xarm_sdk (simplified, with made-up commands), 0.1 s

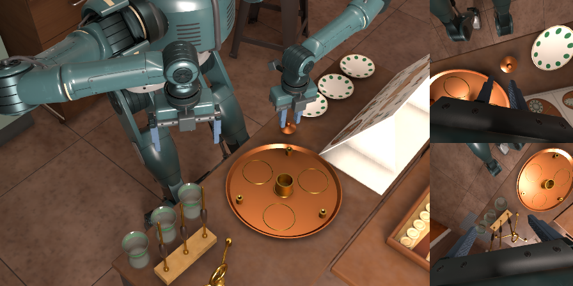R 355 -250 283, 1 0 -100, 51 86 0, 110. L 330 103 72, 0 0 -100, 34 94 0, 32. Base. Camera 937 -657 1119, -49 41 -77, 64 76 -1
right.set_servo_cartesian([355.0, -249.6, 282.5, -180.0, 0.4, 149.6])
right.set_gripper_position(850)
left.set_servo_cartesian([329.9, 103.1, 71.6, 179.9, -0.1, 159.9])
left.set_gripper_position(250)
base.move(0.0, 0.0, 0.0)

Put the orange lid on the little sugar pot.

right.set_servo_cartesian([355.2, -249.6, 282.8, -179.9, 0.4, 149.6])
left.set_servo_cartesian([312.5, 121.1, 64.3, 179.8, -0.5, 159.9])
base.move(-0.3, 0.1, 0.0)
